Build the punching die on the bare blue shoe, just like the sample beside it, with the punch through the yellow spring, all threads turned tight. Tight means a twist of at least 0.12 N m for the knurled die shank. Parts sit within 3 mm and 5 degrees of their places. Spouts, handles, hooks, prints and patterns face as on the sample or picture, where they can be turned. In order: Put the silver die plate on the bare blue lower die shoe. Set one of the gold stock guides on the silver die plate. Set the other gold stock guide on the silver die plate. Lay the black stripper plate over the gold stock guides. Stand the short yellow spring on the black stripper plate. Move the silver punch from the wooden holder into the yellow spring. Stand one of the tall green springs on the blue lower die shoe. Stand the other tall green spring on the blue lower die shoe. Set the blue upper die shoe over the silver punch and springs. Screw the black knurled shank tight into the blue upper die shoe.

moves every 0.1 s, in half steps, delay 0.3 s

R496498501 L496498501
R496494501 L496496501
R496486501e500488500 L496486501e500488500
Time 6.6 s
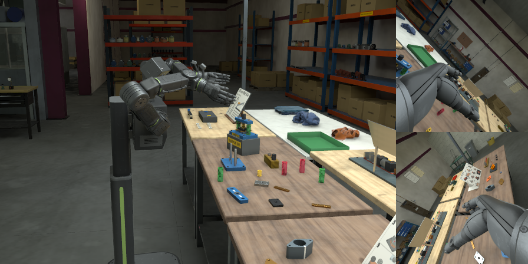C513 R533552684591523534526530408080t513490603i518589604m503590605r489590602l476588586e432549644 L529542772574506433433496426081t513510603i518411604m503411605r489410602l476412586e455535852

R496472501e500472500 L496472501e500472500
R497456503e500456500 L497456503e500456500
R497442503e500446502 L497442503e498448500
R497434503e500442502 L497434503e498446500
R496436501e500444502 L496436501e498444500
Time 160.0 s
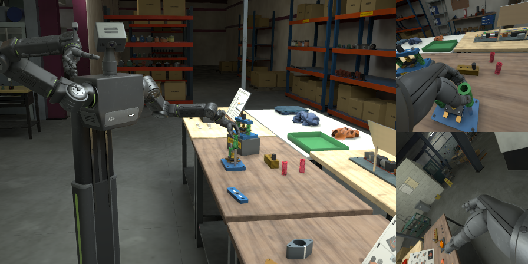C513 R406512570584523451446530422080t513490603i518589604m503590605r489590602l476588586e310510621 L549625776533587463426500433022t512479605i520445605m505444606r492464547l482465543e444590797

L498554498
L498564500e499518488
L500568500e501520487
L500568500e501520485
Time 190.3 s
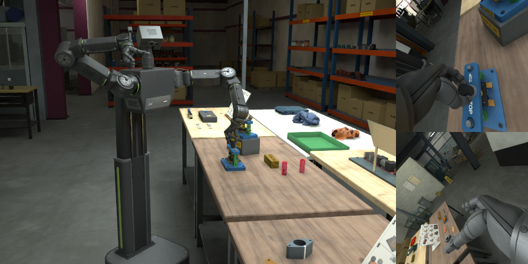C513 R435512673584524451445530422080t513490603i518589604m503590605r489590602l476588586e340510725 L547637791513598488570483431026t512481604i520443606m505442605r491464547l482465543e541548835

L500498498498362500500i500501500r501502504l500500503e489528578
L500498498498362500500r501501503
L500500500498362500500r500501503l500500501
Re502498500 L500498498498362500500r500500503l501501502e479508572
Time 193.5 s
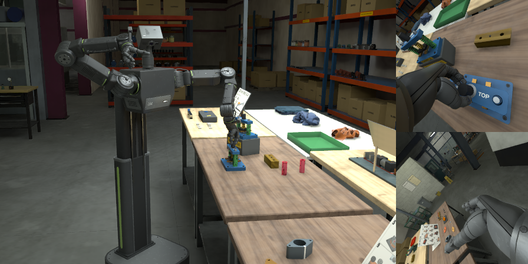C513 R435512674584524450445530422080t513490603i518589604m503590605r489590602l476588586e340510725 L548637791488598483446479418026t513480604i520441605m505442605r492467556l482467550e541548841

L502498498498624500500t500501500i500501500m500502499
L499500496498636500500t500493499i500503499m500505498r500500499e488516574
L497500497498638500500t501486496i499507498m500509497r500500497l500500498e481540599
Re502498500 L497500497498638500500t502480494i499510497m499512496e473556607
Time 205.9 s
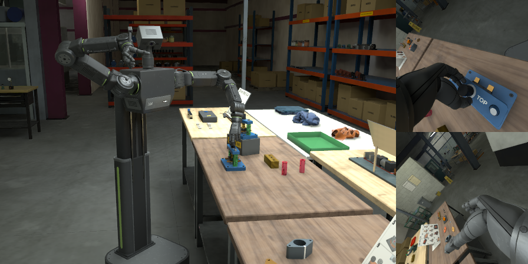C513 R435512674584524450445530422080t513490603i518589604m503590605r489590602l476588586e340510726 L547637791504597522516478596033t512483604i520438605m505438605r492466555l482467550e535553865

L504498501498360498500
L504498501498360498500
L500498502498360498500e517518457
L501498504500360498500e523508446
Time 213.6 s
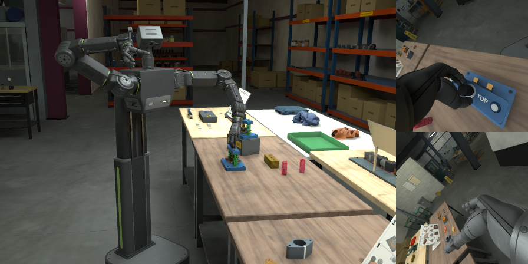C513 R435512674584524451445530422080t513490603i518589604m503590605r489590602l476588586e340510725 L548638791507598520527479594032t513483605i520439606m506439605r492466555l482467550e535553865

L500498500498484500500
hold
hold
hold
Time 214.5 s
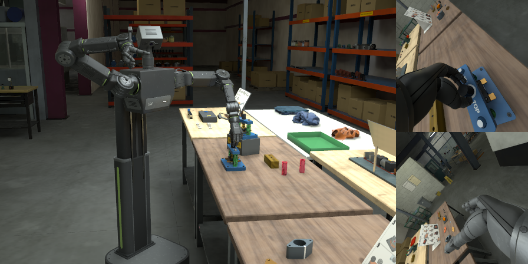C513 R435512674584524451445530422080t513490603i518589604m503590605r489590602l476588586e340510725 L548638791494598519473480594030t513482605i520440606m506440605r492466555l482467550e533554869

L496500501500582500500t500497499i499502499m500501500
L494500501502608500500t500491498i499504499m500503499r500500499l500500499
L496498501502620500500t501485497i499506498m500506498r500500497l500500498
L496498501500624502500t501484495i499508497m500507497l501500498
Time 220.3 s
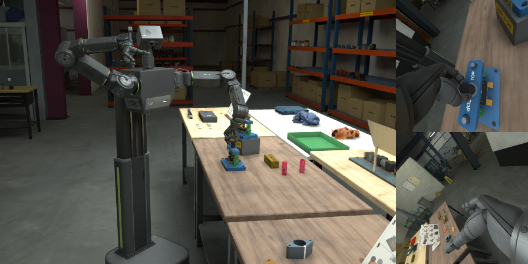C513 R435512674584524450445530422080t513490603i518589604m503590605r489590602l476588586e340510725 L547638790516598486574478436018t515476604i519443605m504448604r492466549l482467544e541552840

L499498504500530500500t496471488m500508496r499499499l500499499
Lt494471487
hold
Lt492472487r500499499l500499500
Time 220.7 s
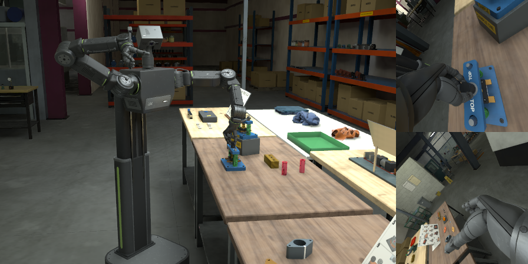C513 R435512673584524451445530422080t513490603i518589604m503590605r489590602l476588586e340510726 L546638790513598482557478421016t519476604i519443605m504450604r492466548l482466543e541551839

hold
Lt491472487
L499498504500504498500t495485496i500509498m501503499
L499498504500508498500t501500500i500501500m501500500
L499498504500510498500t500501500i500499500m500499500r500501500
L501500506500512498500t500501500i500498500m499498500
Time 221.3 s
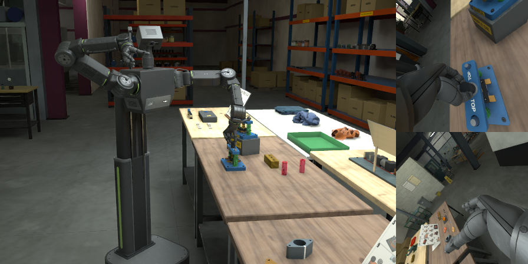C513 R435512673584524451445530422080t513490603i518589604m503590605r489590602l476588586e340510726 L546638790511598482554479418016t519475604i518443605m504451604r491464547l481465543e541550837

L501500504t499501500i500498500m499497500
L500500502500506500500t499502500i500497500m500496500
L498498502t497508500i500493500m500488501r500500501l501502502
Lt495508499i501495500m501489501r500501505l500501503
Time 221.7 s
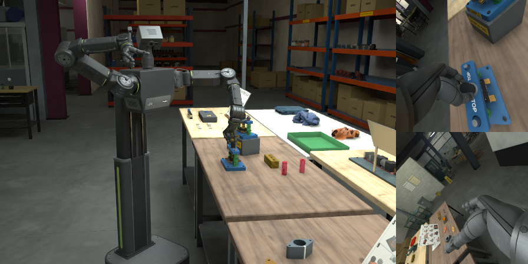C513 R435512674584524451445530422080t513490603i518589604m503590605r489590602l476588586e340510726 L546638791511598481549478415021t520478605i518441606m504449604r492465547l481465543e541549838

Lt495505500i501498500m501492501r500501504l500501503
Lt496501500i501501500l500501502
Lt498502500i501499500m501497500r500499503l501502503
L498490500t499503500i501497500m501495500
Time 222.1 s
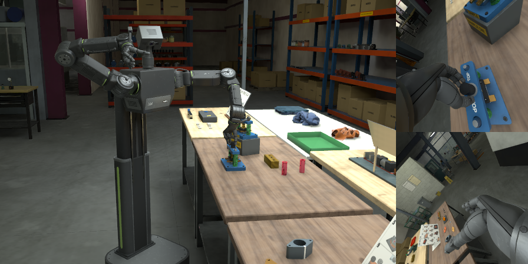C513 R435512674584524451445530422080t513490603i518589604m503590605r489590602l476588586e340510725 L546638791511598481547478415036t516485605i519435606m504438605r492466550l482466545e541549838

L498478500r500499503l501501502
L498458500t499502500r500500502l500500501e498472502
L498442502e497458505
L498430502l500499501e495446503
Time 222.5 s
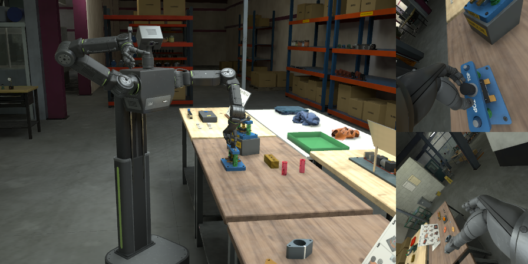C513 R435512674584524451445530422080t513490603i518589604m503590605r489590602l476588586e340510725 L546637791511598481547478415042t513488605i520433606m505434605r492465553l482468548e541549838

L498428502r500501501e492440502
L498440502e492448500
L498454502e493460495
L498474502
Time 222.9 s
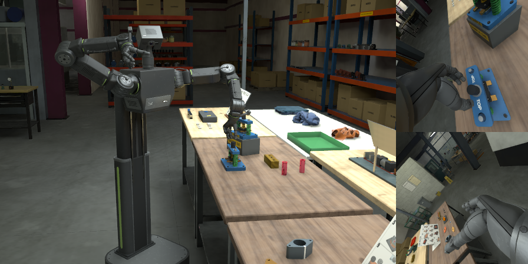C513 R435512674584523450445530422080t513490603i518589604m503590605r489590602l476588586e340510725 L546628791511598481547478415044t513489605i520432606m505432605r492465555l482468549e541543839

hold
hold
hold
hold
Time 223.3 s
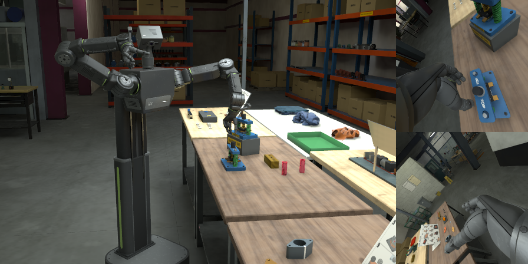C513 R435512674584524451445530422080t513490603i518589604m503590605r489590602l476588586e340510725 L546621791511598481547478415044t513489605i520432606m505432605r492466556l482467550e539535839

hold
hold
hold
hold
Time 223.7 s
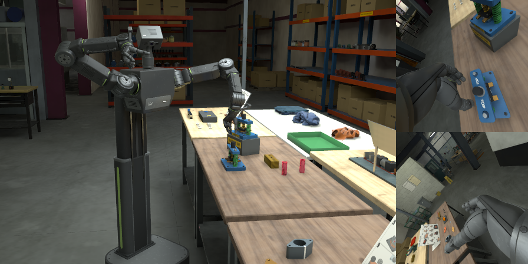C513 R435512674584524451445530422080t513490603i518589604m503590605r489590602l476588586e340510725 L546620791511598481547478415044t513489605i520432606m505432605r492466556l482467550e539535839

hold
hold
hold
hold
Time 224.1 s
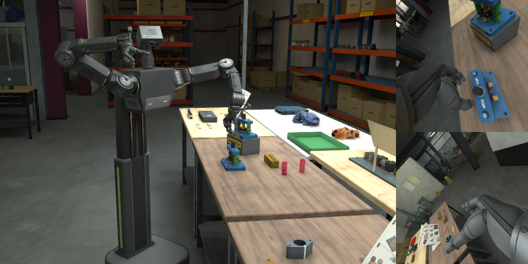C513 R435512674584524451445530422080t513490603i518589604m503590605r489590602l476588586e340510725 L546620791511598481547478415044t513489605i520432606m505432605r492466556l482467550e539535839

done
